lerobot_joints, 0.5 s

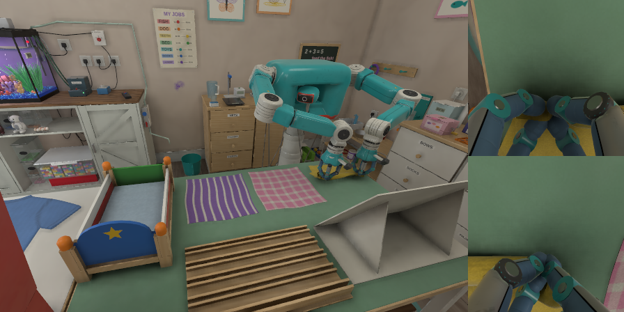R joints 76 33 -80 86 -99 79 24, 475 -102 23, -1 0 -100, -71 -71 1, 3, tips 0 -7 125, 2 0 126, 0 10 123, -6 0 122. L joints 77 28 -79 82 -101 79 24, 477 70 21, 0 0 -100, 70 -71 1, 3, tips 0 10 121, 10 0 120, 0 -7 119, -8 0 120. Torso joints 393. Base. Camera 1100 -691 546, -84 23 -50, 25 97 3
{"right_j1.pos": 76.1, "right_j2.pos": 33.0, "right_j3.pos": -79.9, "right_j4.pos": 86.3, "right_j5.pos": -99.5, "right_j6.pos": 78.6, "right_j7.pos": 23.8, "right_grip.pos": 3, "right_thumb_x.pos": 0.0, "right_thumb_y.pos": -6.5, "right_thumb_z.pos": 124.9, "right_index_x.pos": 2.3, "right_index_y.pos": 0.0, "right_index_z.pos": 126.4, "right_middle_x.pos": 0.0, "right_middle_y.pos": 10.1, "right_middle_z.pos": 122.7, "right_ring_x.pos": -5.7, "right_ring_y.pos": 0.0, "right_ring_z.pos": 122.1, "left_j1.pos": 76.6, "left_j2.pos": 27.8, "left_j3.pos": -79.0, "left_j4.pos": 82.5, "left_j5.pos": -100.9, "left_j6.pos": 79.2, "left_j7.pos": 24.4, "left_grip.pos": 3, "left_thumb_x.pos": 0.0, "left_thumb_y.pos": 10.3, "left_thumb_z.pos": 120.7, "left_index_x.pos": 10.2, "left_index_y.pos": 0.0, "left_index_z.pos": 120.4, "left_middle_x.pos": 0.0, "left_middle_y.pos": -6.5, "left_middle_z.pos": 118.6, "left_ring_x.pos": -8.0, "left_ring_y.pos": 0.0, "left_ring_z.pos": 120.0, "t1.pos": 393.1, "forward.pos": 0.0, "left.pos": 0.0, "turn_left.pos": 0.0}

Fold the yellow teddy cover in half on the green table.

{"right_j1.pos": 76.3, "right_j2.pos": 32.3, "right_j3.pos": -79.7, "right_j4.pos": 84.0, "right_j5.pos": -99.2, "right_j6.pos": 78.5, "right_j7.pos": 22.1, "right_grip.pos": 0, "right_thumb_x.pos": 0.0, "right_thumb_y.pos": 14.7, "right_thumb_z.pos": 111.0, "right_index_x.pos": -29.0, "right_index_y.pos": 0.0, "right_index_z.pos": 104.6, "right_middle_x.pos": 0.0, "right_middle_y.pos": -13.6, "right_middle_z.pos": 106.3, "right_ring_x.pos": 16.0, "right_ring_y.pos": 0.0, "right_ring_z.pos": 106.2, "left_j1.pos": 76.8, "left_j2.pos": 27.1, "left_j3.pos": -78.9, "left_j4.pos": 80.1, "left_j5.pos": -100.7, "left_j6.pos": 79.0, "left_j7.pos": 22.8, "left_grip.pos": 0, "left_thumb_x.pos": 0.0, "left_thumb_y.pos": -0.7, "left_thumb_z.pos": 114.0, "left_index_x.pos": -7.4, "left_index_y.pos": 0.0, "left_index_z.pos": 109.0, "left_middle_x.pos": 0.0, "left_middle_y.pos": 6.9, "left_middle_z.pos": 109.3, "left_ring_x.pos": 8.4, "left_ring_y.pos": 0.0, "left_ring_z.pos": 109.4, "t1.pos": 393.2, "forward.pos": 0.0, "left.pos": 0.0, "turn_left.pos": 0.0}
